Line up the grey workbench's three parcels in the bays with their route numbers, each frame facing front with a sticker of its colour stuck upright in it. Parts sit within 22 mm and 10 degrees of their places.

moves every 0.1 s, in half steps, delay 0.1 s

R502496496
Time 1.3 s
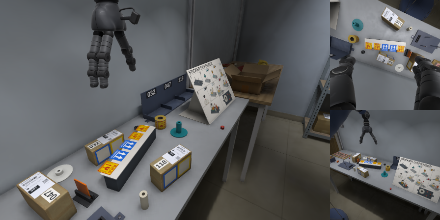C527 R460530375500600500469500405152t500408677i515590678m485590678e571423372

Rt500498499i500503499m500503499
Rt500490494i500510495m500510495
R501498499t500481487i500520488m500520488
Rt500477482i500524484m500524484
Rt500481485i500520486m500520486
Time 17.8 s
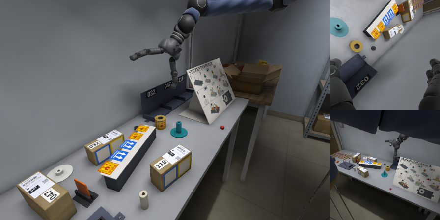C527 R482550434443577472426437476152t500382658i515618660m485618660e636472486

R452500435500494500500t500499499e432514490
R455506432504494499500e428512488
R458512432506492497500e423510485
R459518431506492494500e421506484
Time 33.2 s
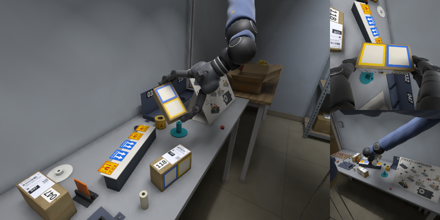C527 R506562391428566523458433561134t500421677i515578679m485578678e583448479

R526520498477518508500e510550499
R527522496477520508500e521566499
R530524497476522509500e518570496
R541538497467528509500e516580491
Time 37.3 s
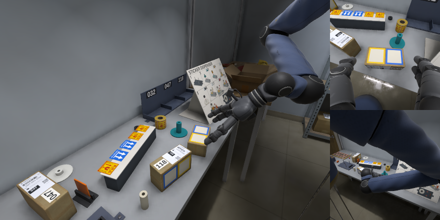C527 R543590387436573524535500594152t500411677i515588678m485588678e633513468

Re511500500
hold
hold
hold
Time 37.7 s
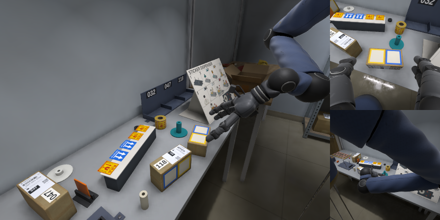C527 R544588387436572525535500593152t500411677i515588678m485588678e636516466

hold
R503494494
R502494493
hold
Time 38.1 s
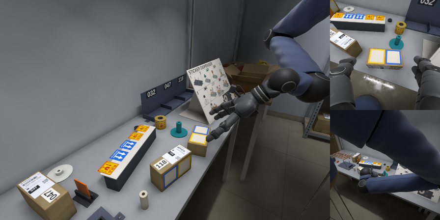C527 R544588387435572525535500593152t500411677i515588678m485588678e636516466

hold
hold
R494494497506492497500t500509500i500492500m500491500e512484510
R484490498511484495500t500512500i500488500m500487500e518476516
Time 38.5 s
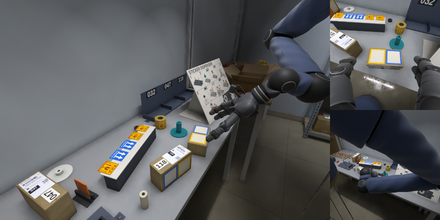C527 R543588386436572525535499594152t500411677i515587678m485587678e636516466

R473486498517474489500t500511500m500488500e503452530
R465482495524466485500t500508500i500490500m500488500e482430545
R468482495523468486500t500506500i500489500m500488500
R476486492517474489500t500505500i500489500m500488500
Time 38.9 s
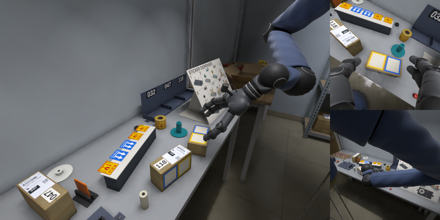C527 R536585388437574523514482597126t500424677i515573679m485572678e635510470

R482488492513476490500t500506499i500489499m500488500
R486488491513478490500t500507499i500489499m500488500e493416542
R488488490512478492500t500508500i500489500m500488500e491428534
R489490488512478492500t500509500i500487500m500488500e496444525
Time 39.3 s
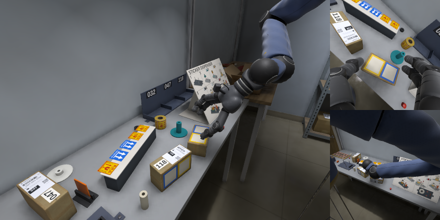C527 R531583388439576521496471596104t500432676i515560678m485557678e631498476

R490494490512480492500t500509500i500487500m500488500
R492496494510482493500t500509500i500488500m500490500
R490496495509482492500t500509500i500495500m500495500
R487494495510480490500t500509500i500495500m500496500
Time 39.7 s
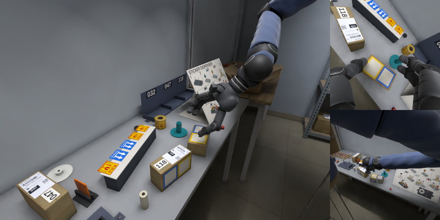C527 R527582387440578520482463591080t500442677i515546678m485544678e629491479

R483494497514476489500t500510500m500498500e460486502
R480496497514474489500t500501500i500499500m500499500e451486497
R479496495514474489500t500503500i500496500m500496500e448490494
R472494494520468486500t500505500i500499500m500499500
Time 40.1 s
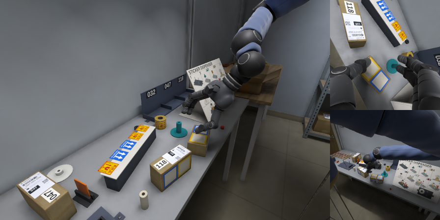C527 R522581387442580517463456582069t500450677i515543678m485542678e621488480

R462490495526460484500t500505500
R454488492529454481500t500505500m500501500
R452488490529452481500i500497500m500498500
R454490489529452481500t500502500i500500501m500501500e423480485
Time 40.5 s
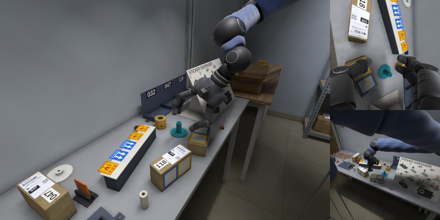C527 R513579386446583515436448557063t500455677i515542678m485541678e605488477

R457490486527450482500i500500501e430474484
R454490486527450482500i500501500
R457490486526450484500
R457492486525450482500
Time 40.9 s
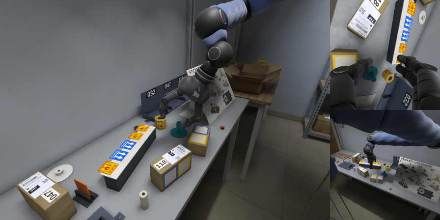C527 R503578384452587513415451517062t500457677i515541679m485541678e589483473

R458492485523450484500
R458492485523450484500e449478484
R458494485520448484500e452476482
R459496483520448484500
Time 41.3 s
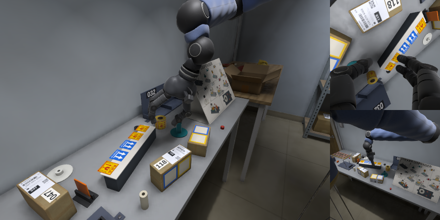C527 R494577381459591511411463474062t500457677i515541678m485541678e577480469

R461496482519448485500
R459496483517448483500
R462498483516446482500
R462498483515446483500e457480478
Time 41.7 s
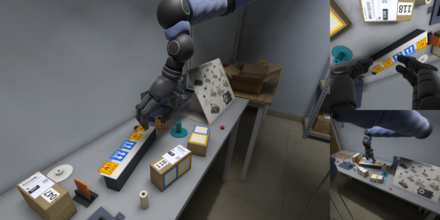C527 R485577378468594508425480437062t500457677i515541678m485541678e566476464

R464498482513446485500e447454476
R464500482512446483500e444448473
R464500482512446483500e451464472
R465502481509446483500e453472468
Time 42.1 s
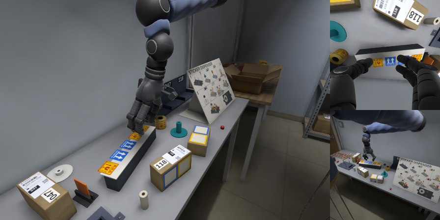C527 R476578375477597506456495410062t500457677i515541678m485541678e554468458

R467504482506444483500e449454466
R465502483503444483500e450456465
R467502482503444483500e456478462
R471506481500444483500e459492459
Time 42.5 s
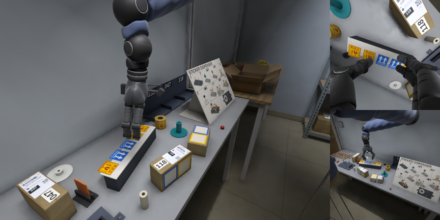C527 R469579372488599503497502400062t500457677i515541678m485541678e542459450

R471506481498446483500e460494458
R471508481496446484500e460492458
R472508482495444483500
R475510482492444483500e455488446
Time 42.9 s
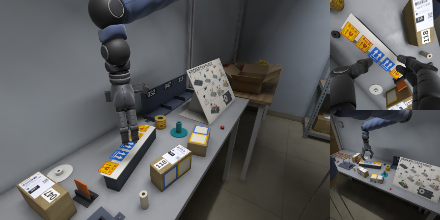C527 R462582368501600498539498408062t500457677i515541678m485541678e533456441

R475510482491446484500e452470441
R476514484488446484500e448476434
R476512484485446484500
R479514484482450484500
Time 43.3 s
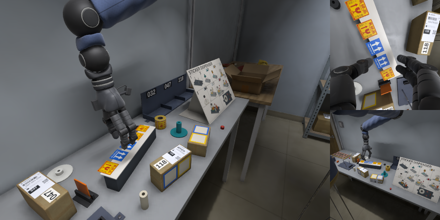C527 R457585365516598493572483433062t500457677i515541678m485541678e523451429

R482514484482452484500
R488514487485460487500
R493508490487472493500
R497502494493486496500
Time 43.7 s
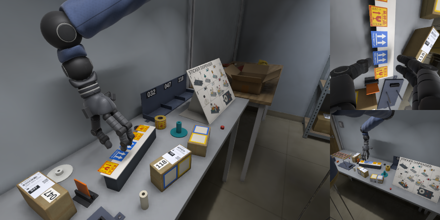C527 R453588362530595488587468462062t500457677i515541678m485541678e515453415

hold
hold
hold
hold
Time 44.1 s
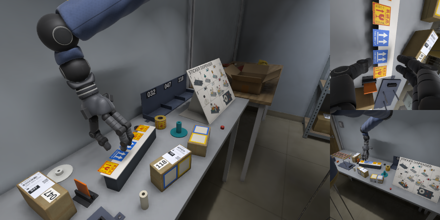C527 R453589362532594487588466466062t500457677i515541678m485541678e513453412

hold
R501500499
hold
R503500500500498500500
hold
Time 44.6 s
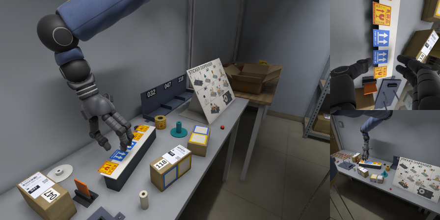C527 R453589362532594487588466467062t500457677i515541678m485541678e513454412

hold
R503510497
R503524497
R501536499
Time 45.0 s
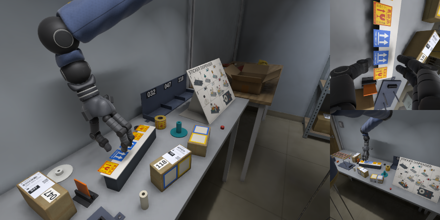C527 R453591362532594488588465467062t500457677i515541678m485541678e513454412

R501536499
R507528496
R511514495
R516500493
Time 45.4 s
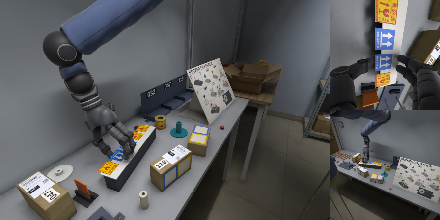C527 R454598362532594488588465467062t500457677i515541678m485541678e513460409

R516492493
R511492495
R506496497500498500500
hold
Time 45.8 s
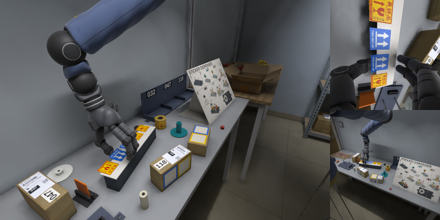C527 R456598361532594488588466467062t500457677i515541678m485541678e514459412

hold
R497496500t500504500i500496500m500496500
R493494501t500505500i500495500m500495500
R494494500t500505500i500495500m500495500
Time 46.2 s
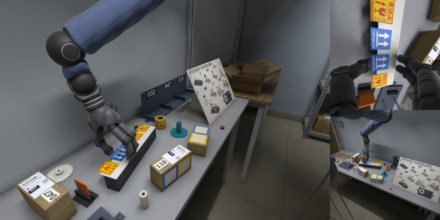C527 R456598361532594488588466468059t500458677i515540678m485540678e514459411

R497494500t500505500i500495500m500495500
R497496500t500505500i500495500m500495500
R497496500t500505500i500495500m500495500
R499496499t500505500i500495500m500495500
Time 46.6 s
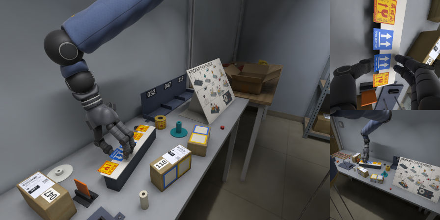C527 R454597362532594488588466468047t500464677i515534678m485534678e513459410

R497494500t500505500i500495500m500495500
R497494500t500505500i500495500m500495500
R496496498t500505500i500495500m500495500
R496496498t500505500i500495500m500495500
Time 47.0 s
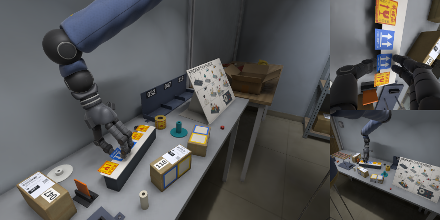C527 R454597362532594488588466468036t500470677i515528678m485529678e513459410

Rt500505500i500495500m500495500
R499494499t500505500i500495500m500495500
R497494500t500505500i500495500m500495500
R497496500t500505500i500495500m500495500
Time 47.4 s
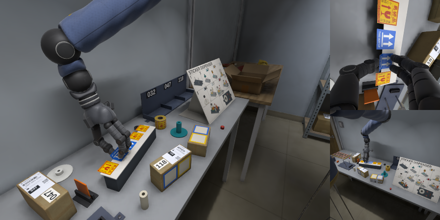C527 R452596363532594488588466468024t500476677i515523678m485523678e512459409

R497496497t500505500i500495500m500495500
R497498497t500505500i500495500m500495500
R497498500t500505500i500495500m500495500
R497500500t500505500i500495500m500495500
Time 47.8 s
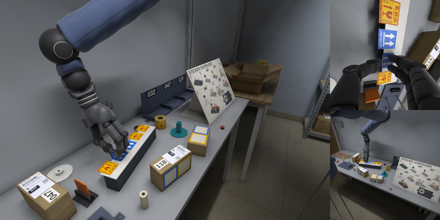C527 R451596363532594488588465468013t500482677i515517678m485517678e512459408

R497498500t500505500i500495500m500495500
R500498500t500506500i500495500m500495500
Rt500506500i500495500m500495500
R501498499t500505500i500495500m500495500
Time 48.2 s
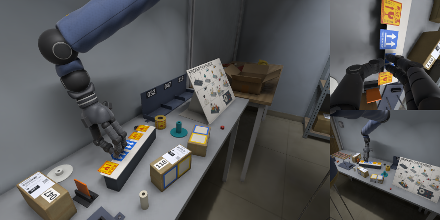C527 R451597363532594488588465468001t500488677i515511678m485512678e512459407

Rt500502499i500498499m500498499
Rt500504498i500497499m500497499
hold
Rt500505498i500497499m500497499
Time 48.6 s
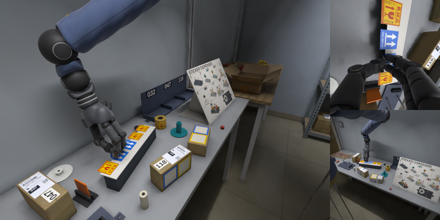C527 R451597363532594488588465468000t500490677i515509678m485509678e512459407

hold
hold
R503492497
R504486496
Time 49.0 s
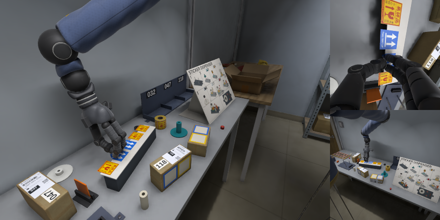C527 R451597363532594488588465468000t500491677i515508678m485509678e512459407

R510476493m500497499
R516466493m500497499
R516454493t500502499m500498499e502472514
R514450495e505466514
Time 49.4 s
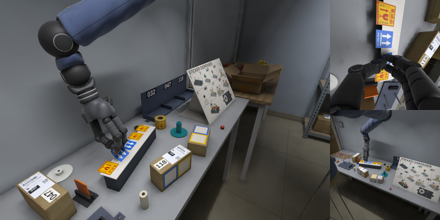C527 R453591363532594488588466468000t500491676i515508678m485508678e513456411

R520454498
R528462504500500497500
R549468514497500494500e512464530
R571476526497502491500e523464544
